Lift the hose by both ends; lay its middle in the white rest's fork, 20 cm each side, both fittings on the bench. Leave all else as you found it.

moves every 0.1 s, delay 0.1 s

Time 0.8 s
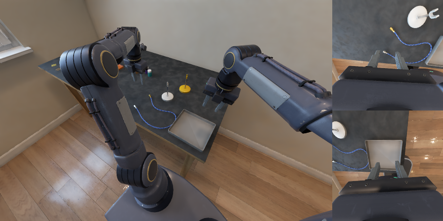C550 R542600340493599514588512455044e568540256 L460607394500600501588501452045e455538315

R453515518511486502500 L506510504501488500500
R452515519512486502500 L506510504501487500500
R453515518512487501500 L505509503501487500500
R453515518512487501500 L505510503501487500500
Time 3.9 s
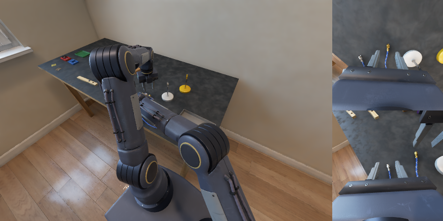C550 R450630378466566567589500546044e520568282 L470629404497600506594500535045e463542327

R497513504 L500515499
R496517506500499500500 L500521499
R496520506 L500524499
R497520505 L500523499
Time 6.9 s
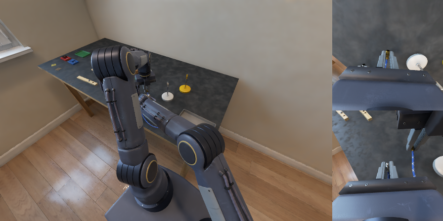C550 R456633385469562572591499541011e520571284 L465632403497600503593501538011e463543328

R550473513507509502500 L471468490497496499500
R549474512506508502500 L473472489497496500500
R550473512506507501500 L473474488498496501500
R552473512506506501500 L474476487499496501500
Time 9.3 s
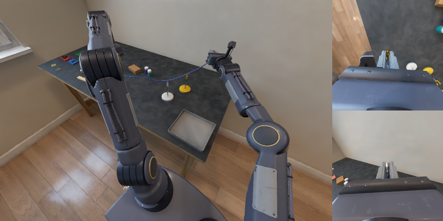C550 R563580430494507600599509505011e572583294 L429596402498600501571501570011e455544327

hold
hold
hold
hold
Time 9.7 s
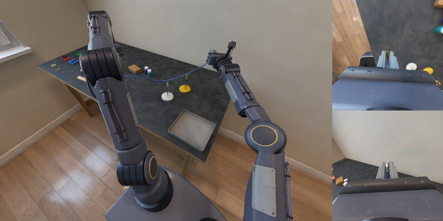C550 R563580431494506600599509505011e572584294 L429596402498600501571501570011e455544327

R499498497
R499498495
hold
hold
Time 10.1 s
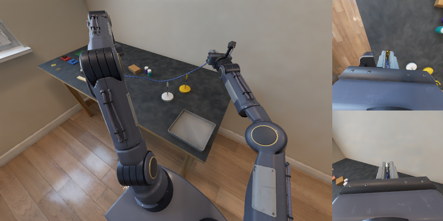C550 R563580430494506600599509506011e572583294 L429596402498600501571501570011e455544327

R499499498
hold
hold
hold
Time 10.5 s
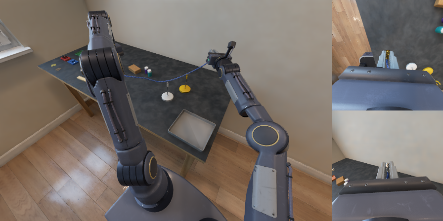C550 R563579430494506600599509506011e572582293 L429596402498600501571501570011e455544327

hold
R500501499 L500501500
R500503501 L500503502
R500508503 L499508504
R499512503 L499511504
R500515501 L499514501
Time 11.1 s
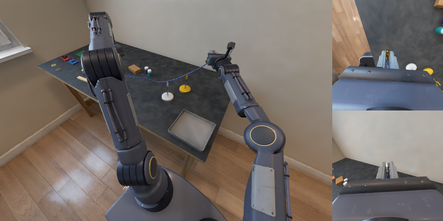C550 R563581431494506600599509506011e572585295 L429598404498600501571501570011e455545329

R500516499 L500516499
R501518498499500500500 L500518497
R501520498498501500500 L500519495501499500500
R503526497495502501500 L501523489501499501500
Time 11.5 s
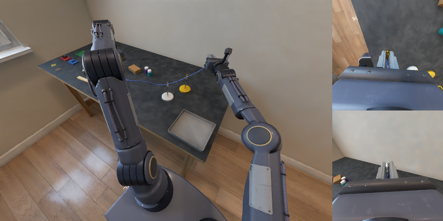C550 R563588432494507600599509506011e572587295 L429605404498600501571501570011e455546329

R504532496491503501500 L501527484501499501500
R505538495487505501500 L502532482501498501500
R505542493485507501500 L502534483501497501500
R504540491485507501500 L502533488501497502500
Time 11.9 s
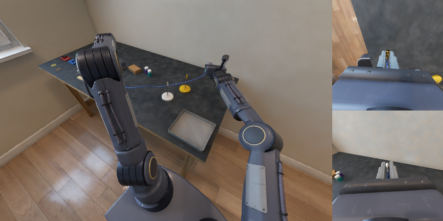C550 R564602432498518598599511500011e570586296 L429617399497600502570501572011e455543324

R503539489485507501500 L503531492501497502500
R502537488485508501500 L505527498501496501500
R499537486484508501500 L506525501500496501500
R497534485485508500500 L507521505500496500500
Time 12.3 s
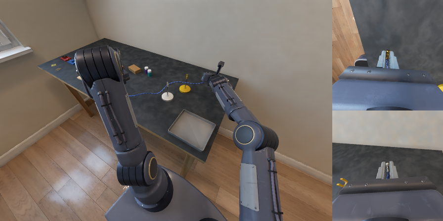C550 R566618428507539592599511487011e565586296 L430630396494600503566501575011e455542324

R495533484486508500500 L508518508500496500500
R494532485487508499500 L509515509501496500500
R494529487488507499500 L509513509501496500500
R494526490492505500500 L507512507501497500500
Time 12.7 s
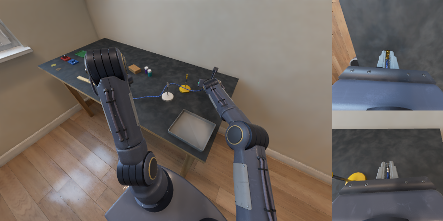C550 R564633423517556581596507474011e560588298 L433638399494600503562502579011e457546330

R497520493496503500500 L504512504500498500500
R499514496 L502510501
R500507498 L501507499
R500503498500500500500 L500503498
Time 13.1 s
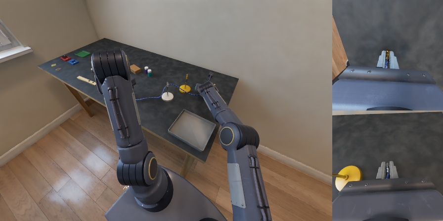C550 R563642420522563575595505469011e557591299 L436644402494600503559502581011e458548333

R500500498
hold
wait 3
R501498499
hold
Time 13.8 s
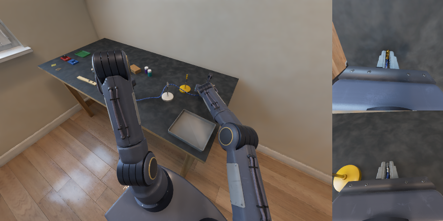C550 R562643420522563575595505469011e556592299 L435645402494600503559501581011e458548334

R501499499
hold
hold
R500499498500500500522 L500499499500500500522
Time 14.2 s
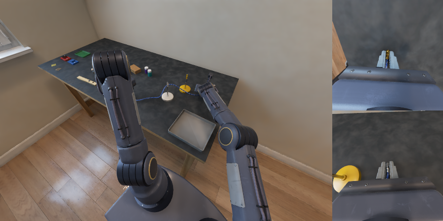C550 R563643421522563575595505469011e557593299 L435645402494600503559501581011e458548334

hold
hold
hold
hold
hold
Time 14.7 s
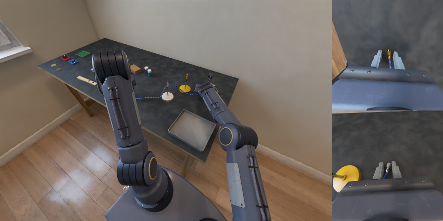C550 R563643421522563575595504469030e557593299 L435645402494600503559502581033e458548334

R500498498 L500498499
R500494497 L500494499
R499489495 L501488498
R498480493 L501477498
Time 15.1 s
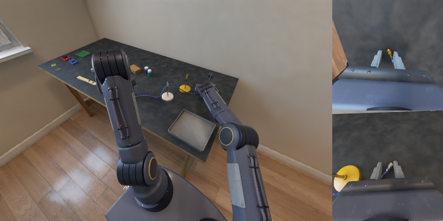C550 R563642420522563575595505469033e557592299 L435644402494600502559502581033e458548333

R498472491500500500540 L501468498500500500540
R498463489500500500540 L501458499500500500540
R498457488500500500540 L501452499500500500540
R497454489500500500540e504478490 L500450499500500500540
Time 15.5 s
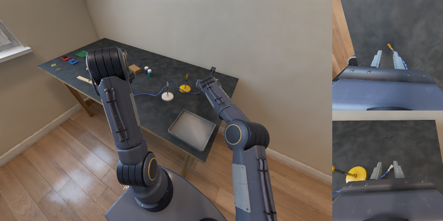C550 R562630417522563575595504469033e557583296 L436629402494600503559501581033e458545329

R497456491500500500540 L501452498500500500540
R499465493500500500531 L501462498500500500528
R499475494 L501474498
R499488496 L500487499
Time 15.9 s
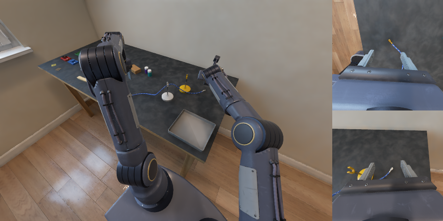C550 R561614414522563575595504469077e558574292 L436612402494600503559501581078e458542324

hold
hold
hold
hold
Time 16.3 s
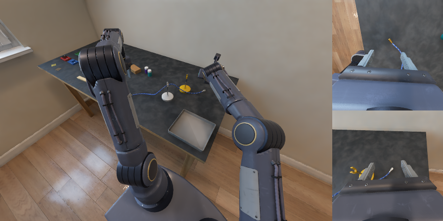C550 R561612414521563575595504469077e558573292 L436610402494600502559502581078e458542324

hold
hold
hold
hold
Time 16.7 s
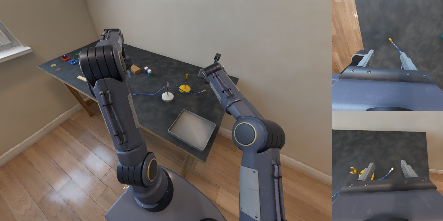C550 R561612414522563575595504469077e558573292 L436610402494600502559502581078e458542324

hold
hold
hold
hold
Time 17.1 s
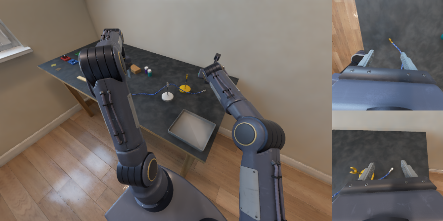C550 R561612414522563575595504469077e558573292 L436610402494600502559502581078e458542324

hold
hold
hold
hold
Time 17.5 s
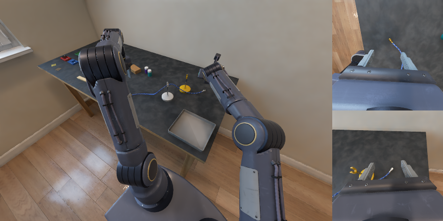C550 R561612414522563575595504469077e558573292 L436610402494600502559502581078e458542324

hold
hold
hold
hold
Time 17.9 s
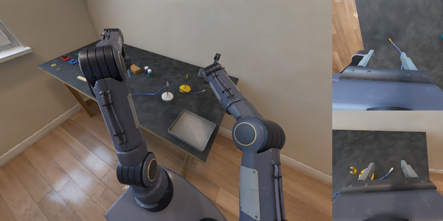C550 R561612414522563575595504469077e558573292 L436610402494600502559502581078e458542324

hold
hold
hold
hold
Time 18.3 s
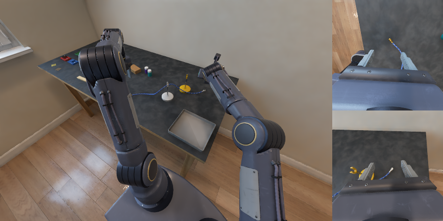C550 R561612414522563575595504469077e558573292 L436610402494600502559502581078e458542324

hold
hold
hold
hold
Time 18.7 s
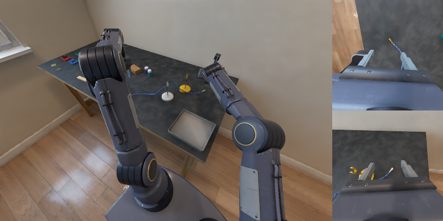C550 R561612414522563575595504469077e558573292 L436610402494600502559502581078e458542324

done
